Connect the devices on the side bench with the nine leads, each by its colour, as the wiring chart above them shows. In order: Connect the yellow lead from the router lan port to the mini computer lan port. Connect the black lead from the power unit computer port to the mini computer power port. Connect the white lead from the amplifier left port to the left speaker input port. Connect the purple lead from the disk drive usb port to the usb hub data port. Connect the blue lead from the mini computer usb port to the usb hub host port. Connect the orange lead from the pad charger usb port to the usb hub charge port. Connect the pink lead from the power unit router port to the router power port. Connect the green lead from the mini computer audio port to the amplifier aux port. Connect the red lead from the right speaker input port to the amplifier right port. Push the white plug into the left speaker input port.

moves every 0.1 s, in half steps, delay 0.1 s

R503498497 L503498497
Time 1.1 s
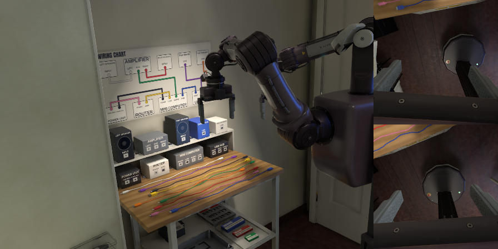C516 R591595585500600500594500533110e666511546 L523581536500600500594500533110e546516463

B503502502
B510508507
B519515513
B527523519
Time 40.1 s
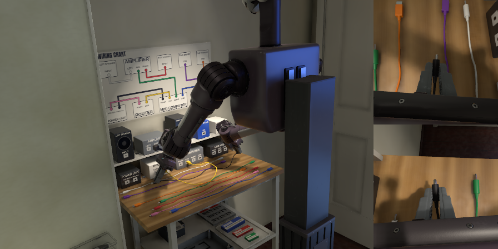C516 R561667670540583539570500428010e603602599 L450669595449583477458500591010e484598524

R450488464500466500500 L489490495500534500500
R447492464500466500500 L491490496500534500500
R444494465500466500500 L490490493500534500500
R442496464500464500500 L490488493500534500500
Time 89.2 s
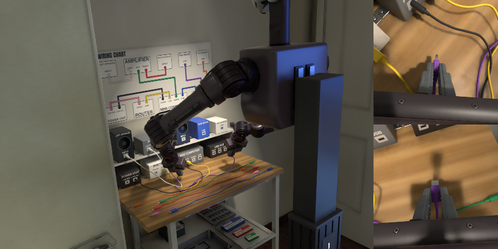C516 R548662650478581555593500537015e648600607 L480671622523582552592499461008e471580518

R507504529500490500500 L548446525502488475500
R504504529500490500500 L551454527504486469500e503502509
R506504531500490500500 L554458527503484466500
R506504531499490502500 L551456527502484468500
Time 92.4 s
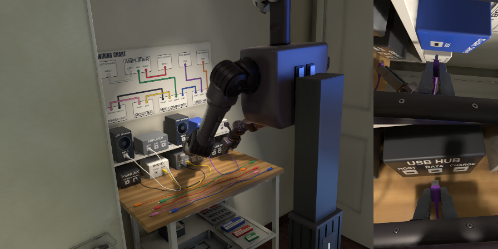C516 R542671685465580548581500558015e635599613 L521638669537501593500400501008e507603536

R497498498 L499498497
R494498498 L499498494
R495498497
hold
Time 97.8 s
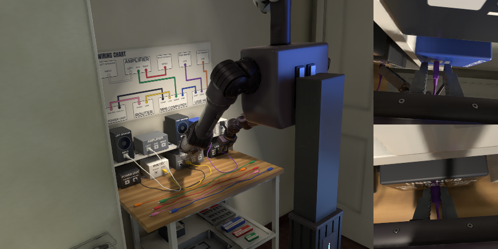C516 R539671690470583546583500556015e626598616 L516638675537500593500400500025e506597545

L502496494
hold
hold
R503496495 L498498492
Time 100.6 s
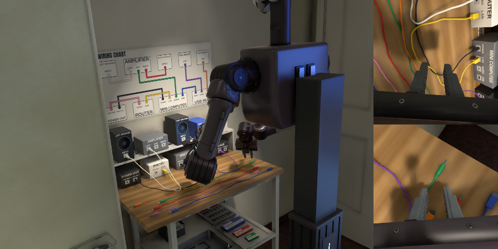C516 R573665646518585549594500466025e650600606 L498649593470585542478451584025e504602480

R530498460499526502500 L473522429471480504500e485492497
R528498458499526502500 L470524429472480505500
R528498458498526499500 L470528429472480505500
R528500461498526499500 L469534428471480504500
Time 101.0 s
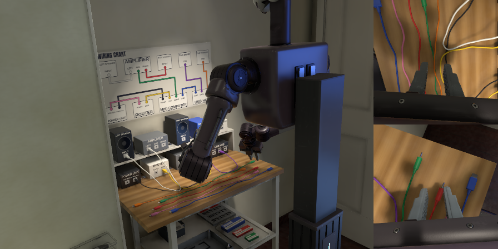C516 R579665637527586544585500448025e651599606 L492654577462591518466469589025e500600478

R529500464500526500500 L469538431473482504500
R528502466500526500500 L470538437476484503500
R528508476499526502500 L468536440478484504500
R529514486499526502500 L470536441478484504500
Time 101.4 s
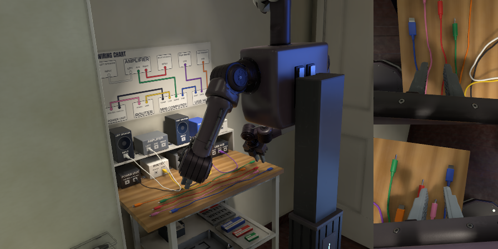C516 R585665629535586537573500432025e652599606 L485662562459591493454486588025e500599477

R532520500500526500500 L470536441478486504500
R529524507500524500500 L474534446479486503500
R517516507500514500500 L483520467486490503500
hold
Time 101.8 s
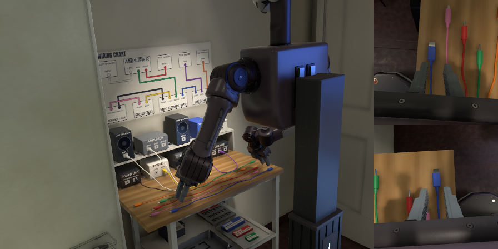C516 R591670629541586529558500418025e653601602 L478671549459587473444499583025e501599477

hold
hold
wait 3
L503498499
hold
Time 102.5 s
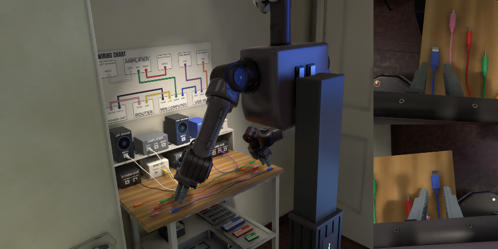C516 R592671629542586529557500418025e653601601 L478671548458586471443500582025e500600477

hold
hold
R516510508503500495500 L489510488498500506500
R530520516506500492500 L477520477496498509500
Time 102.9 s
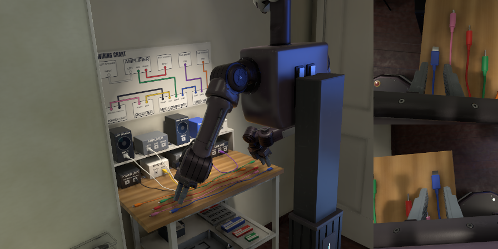C516 R592671629542586529557500418025e653601601 L477672548458586471443500582025e500600477

R524524514504500493500 L481524482496498507500
R516524506503500495500 L491524489498500503500
R506520502 L497520493499500502500
R503514499 L501514498
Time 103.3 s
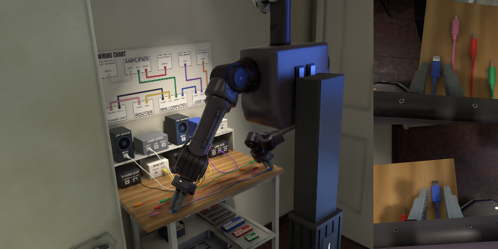C516 R597676632546583532557500418025e653601602 L473677545454583468442500582025e497598478

L503506499
hold
R501500498500500500475 L501498498500500500475
hold
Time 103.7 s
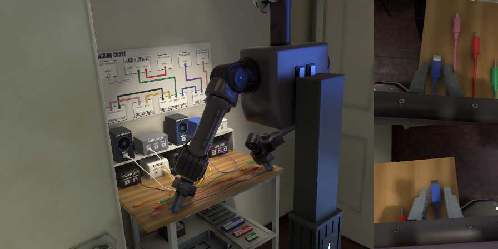C516 R597678632546583532557500418025e653601601 L474678545454583468442500582025e497599479

hold
R500498500
hold
hold
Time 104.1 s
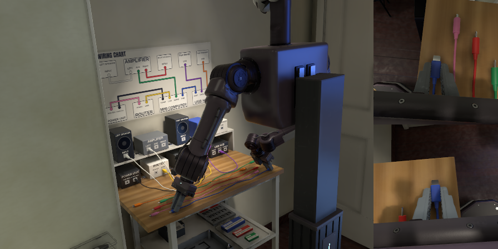C516 R597678632546583532557500418015e652601601 L474678545454583468442500582015e498599479

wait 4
R504500498
hold
hold
hold
R493480493 L514474507
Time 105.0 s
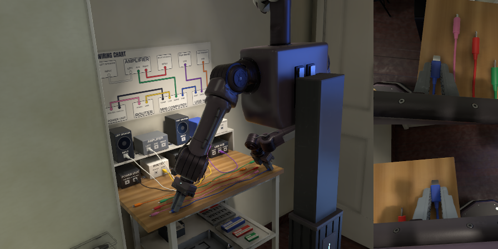C516 R597678632546583532557500418015e653601601 L474678545454583468442500582015e497599479

R483462489500498500500 L527452521500504500500
R478460497500490500500 L531450543500516500500
R474466509500482500500 L534460564500526500500
R477478520500478500500 L534470576500532500500
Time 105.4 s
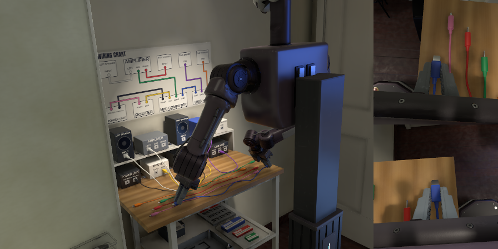C516 R594672631545583533559500420015e652600604 L478671550452583470447500585015e495598481

R479488527500476500500 L534476578500534500500
R481492528500472500500 L537482578500534500500
R481492528500472500500 L538486576500536500500
R481492528499474502500 L541492576500536500500
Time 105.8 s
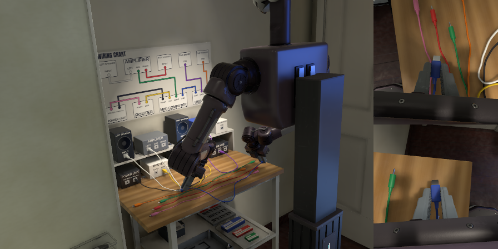C516 R588668637538583541574499432015e652598607 L485665568446583483470500596015e491599492

R481492528501472503500 L544496575501536498500
R482492527502472501500 L545498576501536498500
R481490528500472500500 L545498576503534499500
R478492529500474500500 L545498576503536499500
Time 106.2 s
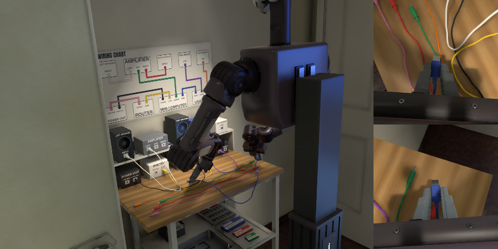C516 R584667643528583548586500450015e654597608 L495664585444583499498500600015e491600504

R478492526500474500500 L545498576500536500500
R478492526502472501500 L544498575500536500500
R480494525502472501500 L545498576501536498500
R480494525500472500500 L546498574501536498500
